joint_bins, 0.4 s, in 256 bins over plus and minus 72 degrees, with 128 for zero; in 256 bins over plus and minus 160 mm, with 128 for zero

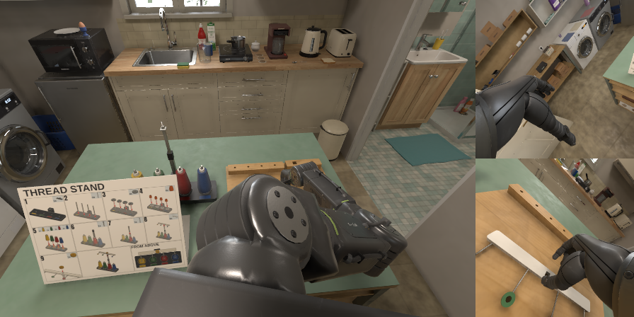R joints -52 19 62 80 50 -36 12, -15 -684 50, 3 1 -100, 27 -96 0, 23, tips 13 14 104, 13 64 105, 5 37 62, -8 34 55, -18 32 50. L joints -20 138 54 114 108 -70 61, 445 158 582, 0 0 -100, -100 0 0, 81, tips 13 10 103, 18 -89 104, 3 -90 105, -11 -90 102, -24 -88 86. Torso joints 931. Base. Head -80 42. Camera 65 -83 728, 13 -73 -67, -98 -17 0

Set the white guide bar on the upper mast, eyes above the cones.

128 128 128 127 127 128 127 73 128 128 128 128 128 128 128 128 128 128 128 128 128 128 128 128 128 128 128 128 128 128 255 128 128 128 128 128 128 128 128 128 128 128 128 128 128 128 128 128 128 128 128 128
